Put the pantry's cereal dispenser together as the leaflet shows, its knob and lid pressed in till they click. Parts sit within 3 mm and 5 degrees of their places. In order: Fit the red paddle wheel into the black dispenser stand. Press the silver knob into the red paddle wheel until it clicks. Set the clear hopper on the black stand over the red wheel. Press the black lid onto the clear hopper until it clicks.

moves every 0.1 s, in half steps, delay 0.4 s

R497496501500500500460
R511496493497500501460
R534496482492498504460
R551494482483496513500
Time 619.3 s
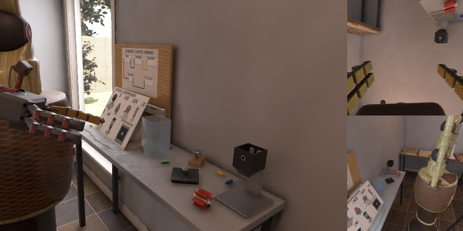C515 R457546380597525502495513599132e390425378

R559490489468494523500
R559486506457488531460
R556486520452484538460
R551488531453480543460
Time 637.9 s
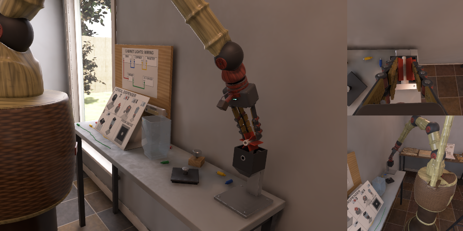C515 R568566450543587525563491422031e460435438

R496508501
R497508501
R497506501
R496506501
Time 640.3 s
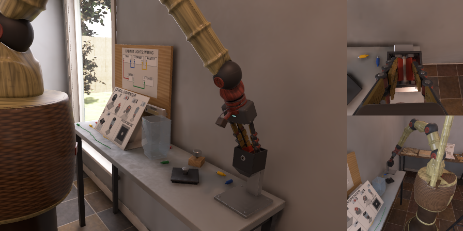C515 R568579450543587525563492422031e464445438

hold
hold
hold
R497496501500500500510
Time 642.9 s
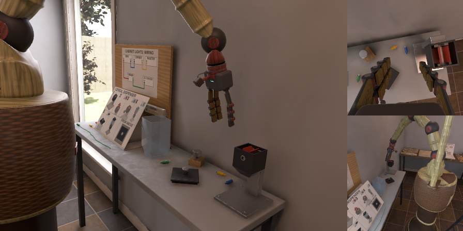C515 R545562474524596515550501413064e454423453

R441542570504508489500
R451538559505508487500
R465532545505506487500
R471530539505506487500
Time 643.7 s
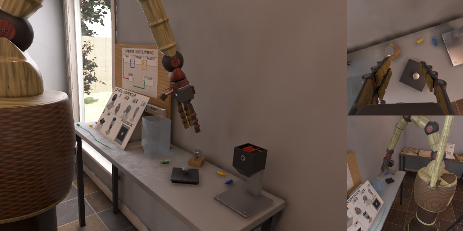C515 R522579503536592515539500408064e448424472

R512568536507508486500
R520554520505504491500
R518532509
R510510501
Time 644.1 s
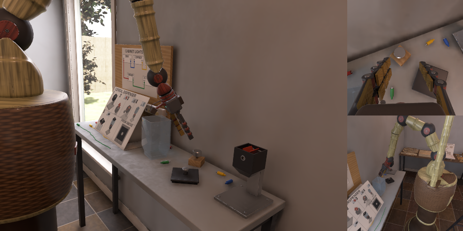C515 R517592515550585516532499405064e450433485

hold
hold
hold
hold
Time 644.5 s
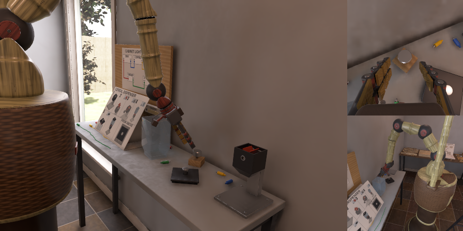C515 R521602520555582516529500404064e455446492

hold
R502498494
R502498494
R501498496
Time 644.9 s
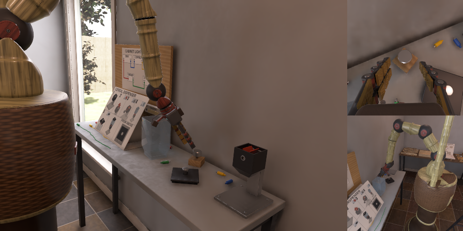C515 R521602520555582517529500404064e455446492

hold
hold
R501500498
R514514503
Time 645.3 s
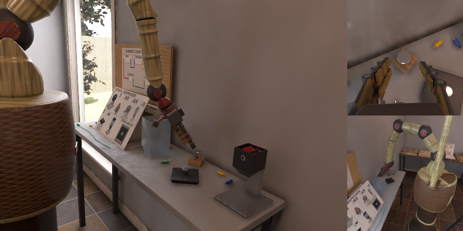C515 R522603520555582517529500404064e455447491

R528532510
R534542512
R531540509
R521530506
R512518502
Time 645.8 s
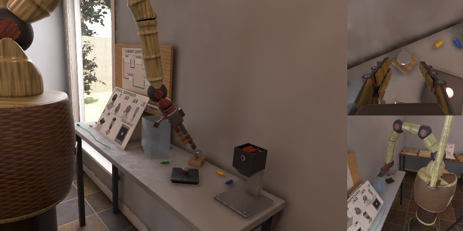C515 R523604520555582517529500404064e456448492

R504506499
hold
hold
R499496497500500500460
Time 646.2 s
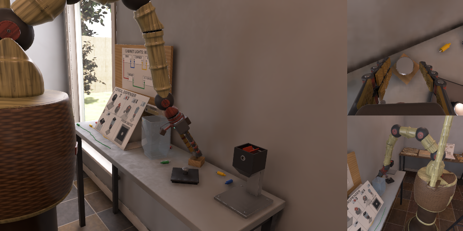C515 R530613523554582516529500404064e461458493

R499496497500500500460
R499496497500500500460
hold
R499496497500500500460
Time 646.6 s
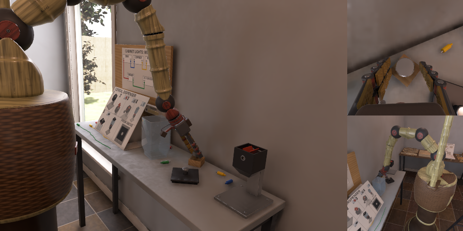C515 R531614523555582517529500404064e461459493

R499496497500500500460
R499496497500500500460
R499496497501500498490
R499496497501500498490
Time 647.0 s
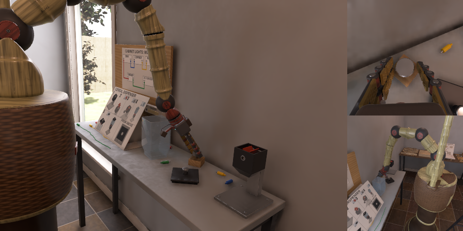C515 R531614523555582516529500404048e461459493

R499496497500500500490
R499496497
hold
hold
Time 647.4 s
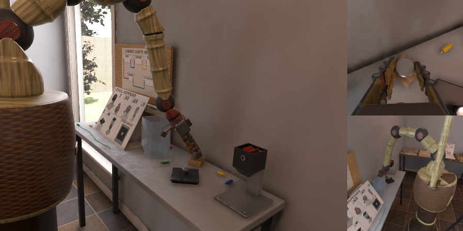C515 R531614523555582516529500404040e461459494

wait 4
R497494497
hold
hold
hold
R499474497
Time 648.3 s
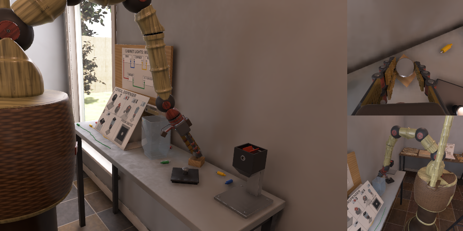C515 R531614523555582516529500404040e461459494

R499448497
R498426493504504499500
R497420484509512499500
R499424472517524500500
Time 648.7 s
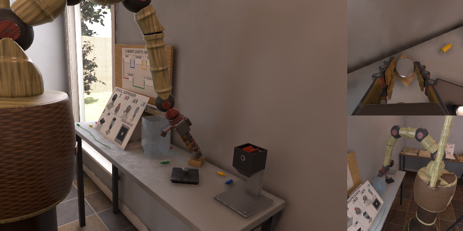C515 R531614523555582516529500404040e461459494

R498434457528538499500
R500446436537546498500
R497454418541550498500
R497464403545552499500
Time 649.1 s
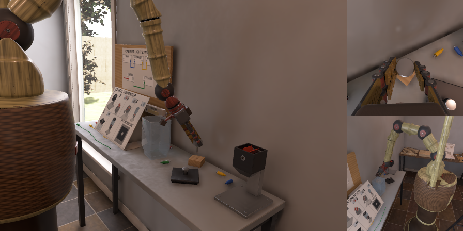C515 R530599521556581517523504403040e457448490

R496472392546552497500
R496480382546550497500
R496486375547548500500
R497490372549546500500
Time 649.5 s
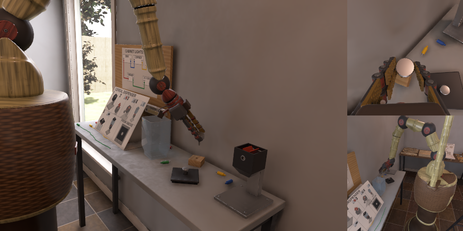C515 R530588507563575519490532406040e453439480

R497494372549544500500
R501496373549542499500
R502500375551542499500
R505500381553542500500
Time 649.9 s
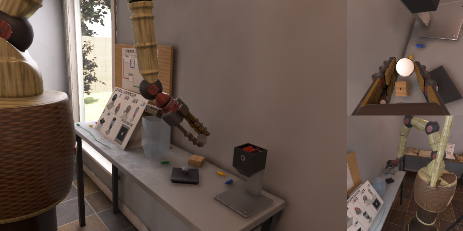C515 R529585481570568520461561431040e454437464

R508500388553542500500
R514500401555540501500
R520502416557538501500
R527500437555536501500
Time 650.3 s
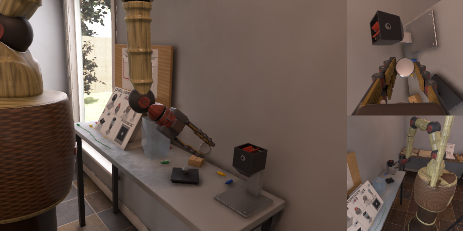C515 R530585454577560522446580473040e458440443

R532500458552532502500
R538498484546526502500
R542496502538520501500
R541496517523514500500
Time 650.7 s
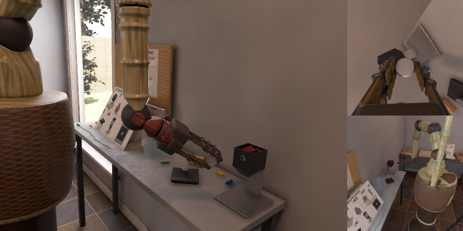C515 R533586434583551523444580523040e460446424

R534496523511508500500
R517496517
Re514506503
hold
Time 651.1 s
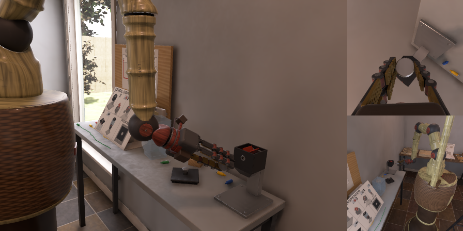C515 R542586431586545523450566556040e463452419

hold
hold
hold
R499498504
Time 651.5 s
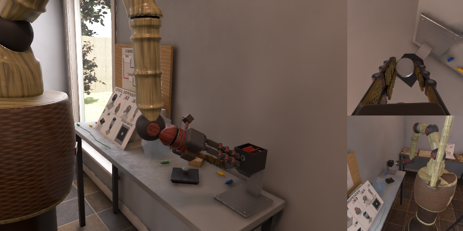C515 R546586433587544523452565559040e466453423

R498498506
R496496505
hold
hold
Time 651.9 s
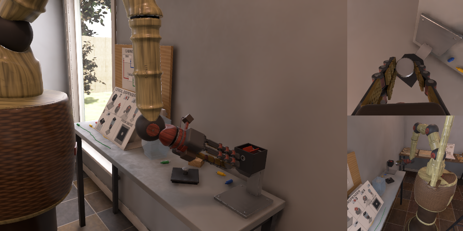C515 R546586433587544523452565559040e466453422

hold
R499496504
R502496507501500498500
R506496508
R506496508501498498500
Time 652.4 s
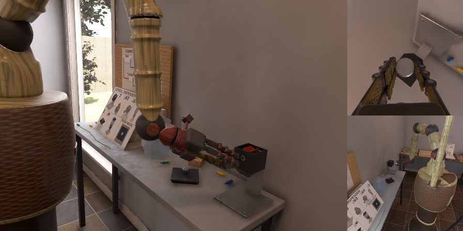C515 R546586434587544523452565559040e466453423

R506494508
R506496508
R506496508
R506496508
